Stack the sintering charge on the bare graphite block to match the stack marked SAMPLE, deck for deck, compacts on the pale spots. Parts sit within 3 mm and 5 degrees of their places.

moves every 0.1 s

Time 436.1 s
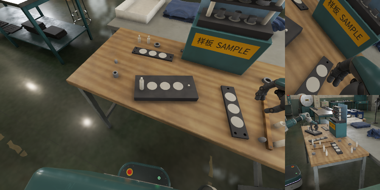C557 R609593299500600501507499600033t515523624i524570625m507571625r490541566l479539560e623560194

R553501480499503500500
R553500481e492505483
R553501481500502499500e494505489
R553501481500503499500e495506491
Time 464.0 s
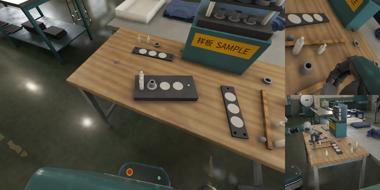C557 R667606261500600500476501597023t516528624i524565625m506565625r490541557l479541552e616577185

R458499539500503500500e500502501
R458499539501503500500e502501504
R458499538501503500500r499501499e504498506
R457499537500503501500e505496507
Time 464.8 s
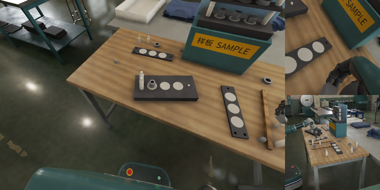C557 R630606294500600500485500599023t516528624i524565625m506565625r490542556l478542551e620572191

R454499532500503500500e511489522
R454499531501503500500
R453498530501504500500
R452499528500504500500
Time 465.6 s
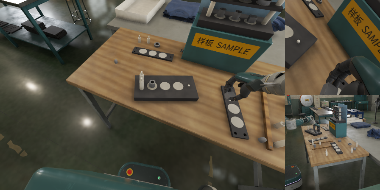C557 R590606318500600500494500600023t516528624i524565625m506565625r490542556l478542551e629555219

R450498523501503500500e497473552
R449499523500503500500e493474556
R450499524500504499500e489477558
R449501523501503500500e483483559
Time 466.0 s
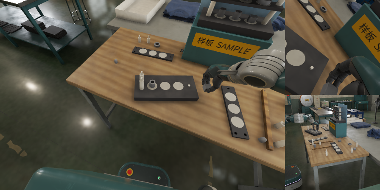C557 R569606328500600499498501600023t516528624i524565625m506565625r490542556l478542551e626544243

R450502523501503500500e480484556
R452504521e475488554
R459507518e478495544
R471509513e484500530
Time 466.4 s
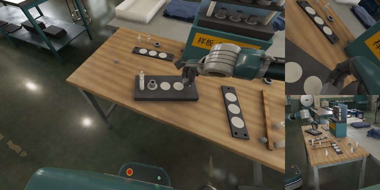C557 R550608337500600499501501600023t516528624i524565625m506565625r490542556l478542551e617539265

R484509506e490502517
hold
R498500499
hold
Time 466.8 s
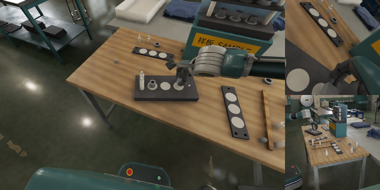C557 R546611339500600499501501600023t516528624i524565625m506565625r490542556l478542551e614539270

hold
R499507502
R499515503501499500500
R499516502
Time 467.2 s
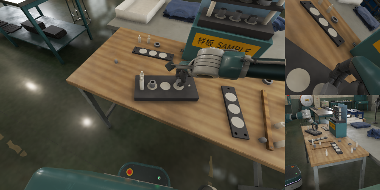C557 R546613339499600500501500600023t516528624i524565625m506565625r490542556l478542551e614541271

R499512500
R499506499
hold
hold
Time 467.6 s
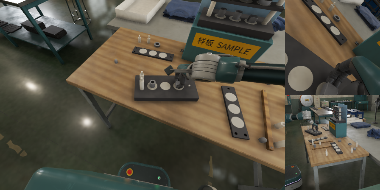C557 R546617340499600500500500600023t516528624i524565625m506565625r490542556l478542551e614543272

hold
hold
R500500499
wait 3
R499501499t500510498i499495499m500494498
Rt500501500i500500501m500499500
Rt500499500i500501500m500501500
R499500499t500499500i500502500m500502500
Rt500498500m500502500
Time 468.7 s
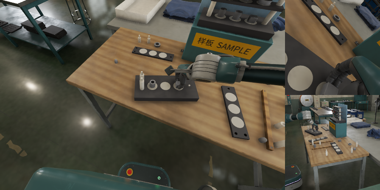C557 R546617340499600500500500600027t516526624i524567625m506567625r490542556l478542551e614543271

R499497499t500498500i500503500m500503500
R500489498t500494500i500506500m500506500r500500503l500498502
R504480496r500499504l500499503
R515475487m500504500r501497505l501498506e512487475
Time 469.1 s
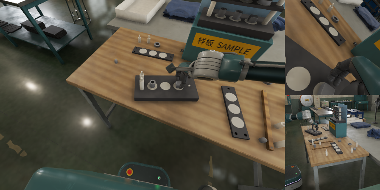C557 R547613339499600500500500600037t515521624i524573625m506573625r490542559l478540553e615542269

R527474477499499500500r500499505e521493459
R536478469i500501500r500500504l500500503e526503446
R541484466500499500500r500501503l500500502e526510437
R543490464500498500500r500500502
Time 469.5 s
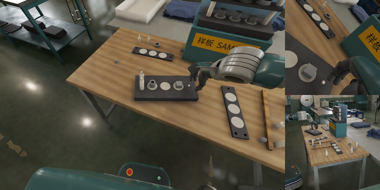C557 R559605330500600500499500600040t515519624i524574625m506574625r490540564l478540558e624542249

R543491464499498500500r500500502
R543493464499498500500l501500501
R542494465
R543494465499498499500
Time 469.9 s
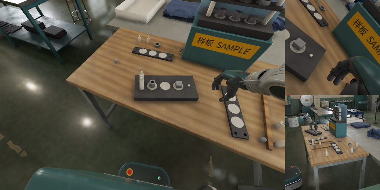C557 R578601316499600501497499600040t515519624i524574625m506574625r490540566l479539559e629554220

R543494465499498499500
R544494465499498500500e486538444
R544494464e482537451
R544494465499498500500e481532459
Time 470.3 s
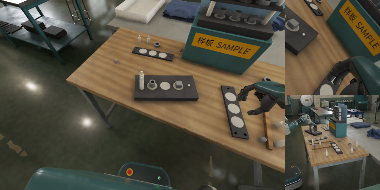C557 R599599299500600500495500600040t515519624i524574625m506574625r490540566l479539560e623569197

R544494465e480528465
R544495465500498499500e480524471
R544496465500498499500e482519476
R543499466499498500500e485514481
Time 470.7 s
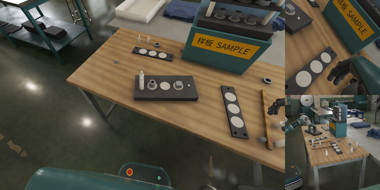C557 R619597285500600500492500600040t515519624i524574625m506574625r490540566l479539560e615580185

R541501469e488511486
R531505476e491508490
R520508484
R509506492
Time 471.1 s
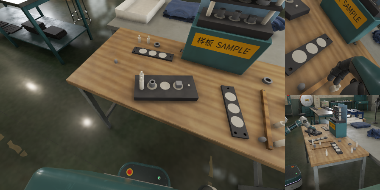C557 R632599274500600500491500600040t515519624i524574625m506574625r490540566l479539560e611583180

hold
hold
hold
hold
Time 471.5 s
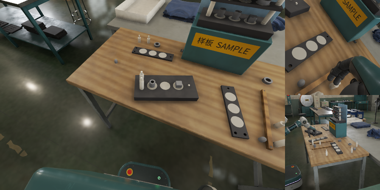C557 R633599273500600500491501600040t515519624i524574625m506574625r490540566l479539560e610583179

hold
R499500501
hold
R499499501
hold
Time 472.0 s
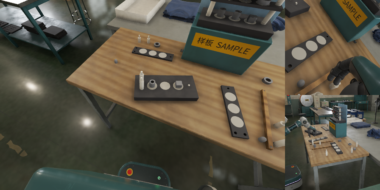C557 R633599274500600499491501600040t515519624i524574625m506574625r490540566l479539560e611583180

hold
R499511499t500503500i500497500m500497500
R500523498i500498500m500499500
R500532498t500510498i499495499m500496499r500500498l500500498e491510493
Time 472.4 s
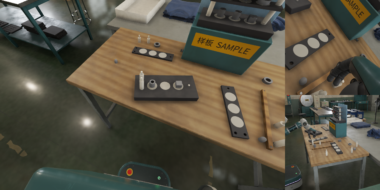C557 R634605273500600499491501600036t516522624i524572625m506573625r490540566l479539559e609584178

R499533500501499500500t500502500i500499500m500499500r500499500l500499500
R498528501t500507499i500496499m500496499r500500499l500500499
R499520500t499497501i500500501m500500501r500500501l500500501
R499510500
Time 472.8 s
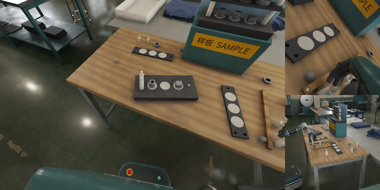C557 R634616273500600500491500600029t515526624i524570625m506570625r490540565l479539559e607586176

R499504500
R499500500t500498500
hold
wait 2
Rt500505500i500493499m500494499
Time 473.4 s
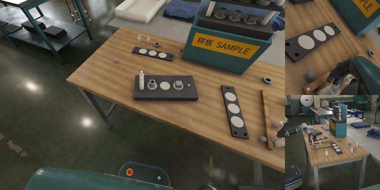C557 R634616273500600500491500600033t515523624i523570626m506571626r490540566l479539559e606587176

hold
Ri500494500m500495500
Rt500504500i500496500m500496500
Rt500504500i500496500m500496500
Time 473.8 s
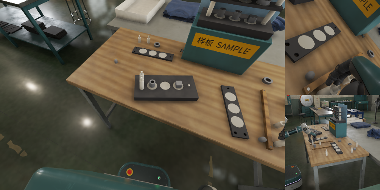C557 R634616273500600500491500600021t515528624i524563625m506564625r490540566l479539559e606587176

Rt500504500i500495500m500495500
Rt500504500i500495500m500496500
Rt500500499i500499500m501500500
Rt501506498i500498499m500499499r500500499
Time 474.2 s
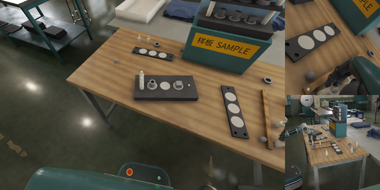C557 R634616273500600500491500600016t515530624i524559626m507561625r490540566l479539559e607587176

Rt501512497i499496498m500496498r500500497l500500497
Rt501515496i499494497m499493497l501500497
Rt501513496r500500497
R499495500i498492498m499492497r500500497l501501498
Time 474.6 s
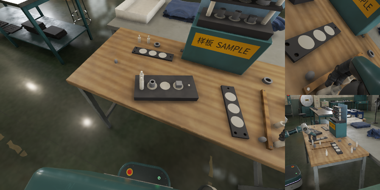C557 R634616273500600500491500600013t515533624i524559625m506561625r490540562l479539557e606587176

R498487501m500493497l500500498
R492479507r500500497l500500498e506497507
R482476516l500500498e510495511
R472477525r500501497l500501498e514491515
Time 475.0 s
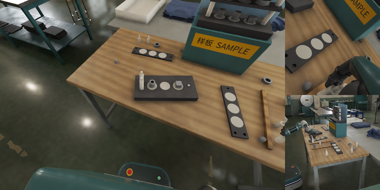C557 R629608278500600500491500600012t515533624i523558625m506561625r490540559l479540554e609585178

R465482531e517488517
R461487535500501500500i499494498r500501498l500501498e519485522
R460491536e520482525
R460493535e520480528
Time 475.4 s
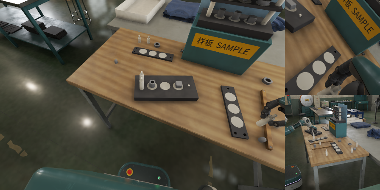C557 R613604292500600500491500600012t515533624i523558625m506561625r490541557l478541552e617579187

R460494535r499501499l500501499
R460494535
R460495535
R460495535r500502499
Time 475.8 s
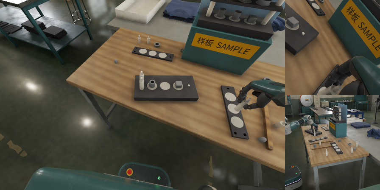C557 R596602307500600500491500600012t515533624i523558625m506561625r490542556l478542551e625566203

R460495535
R460495535501501500500
R460495535
R460496535e496464556
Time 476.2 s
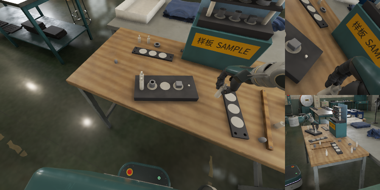C557 R580600322499600500491500600012t515533624i523558625m506561625r490543556l478542551e629551225

R460497535
R462498534501500499500
R463500532
R469504527
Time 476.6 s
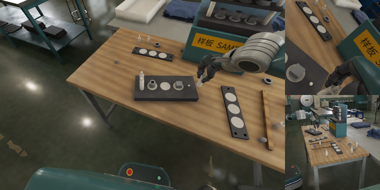C557 R564600335500600500491500600012t515533624i523558625m506561625r490543556l478542551e624538248

R477508519e486490531
R487508510e492496517
R494503503
hold
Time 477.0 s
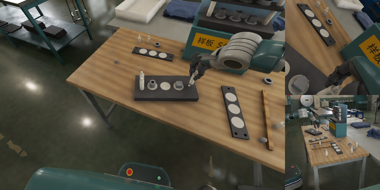C557 R559603339500600500491500600012t515533624i523558625m506561625r490543556l478542551e620536257

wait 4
R499499499
hold
R499499498
hold
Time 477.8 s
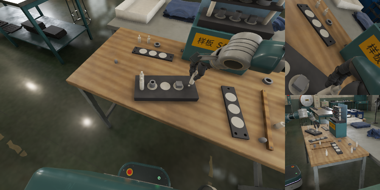C557 R559603339500600500491500600012t515533624i523558625m506561625r490543556l478542551e620536257

R499499499
R499500500
R498506500501501501500
R498513500
R498514500501500501500
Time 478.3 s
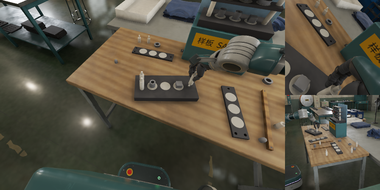C557 R559605340499600501492499600012t515533624i523558625m506561625r490543556l478542551e620537257

R499511500501500501500
R499509499501500501500
R499508498
hold
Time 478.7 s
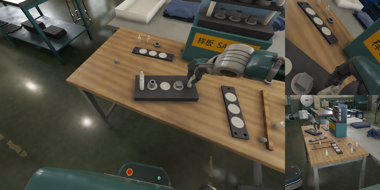C557 R559609340497600502492498600012t515533624i523558625m506560625r490543556l478542551e621540258

hold
hold
R499502499t501509498i499495498m500495498
R499503499t500503499i500498499m500498499
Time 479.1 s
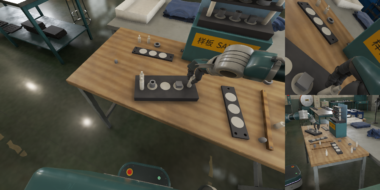C557 R559610340497600502492497600012t515532624i523558625m506560625r490543556l478542551e621540258

R499502499t500499500i500501500m500501500
Rt500499500i500502500m500502500
R499501499t500499500i500503500m500502500
R499498499t500498500i500503500m500503500
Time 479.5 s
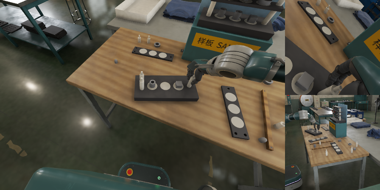C557 R559610340497600502492498600017t515530624i524561625m506562624r490543556l478542551e621540258

R499490499t500494500i500507500m500506500r500499501l500499501
R499480499t500489500i500513500m500511500r500499502
R502469497r500498506l501498505e501489490
R506462493i500507500m500506501r500499504l501499503e504487482
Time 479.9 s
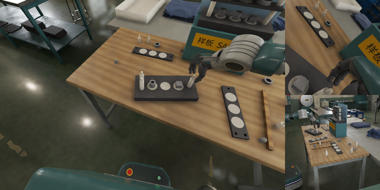C557 R560601339497600502492498600039t515520624i524573625m506573625r490541560l478540554e621537255

R519468483r500499506l501499506
R531480474r500499505
R539493468l500499504
R540502467
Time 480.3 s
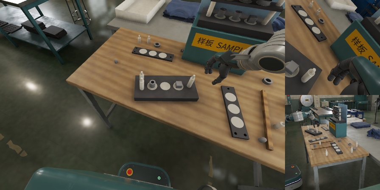C557 R573594329497600503492497600041t515519624i524574625m506575625r490540565l479539559e626541239

R539507467499499499500r500500501
R539508467
R539507467
R540507467499500500500
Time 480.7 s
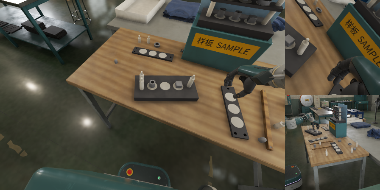C557 R589597317498600502491498600041t515519624i524574625m506575625r490540566l478539560e629555217

R540507467e491538453
R540508467e487538459
R540508467e485535461
R540508467499500499500e484528466
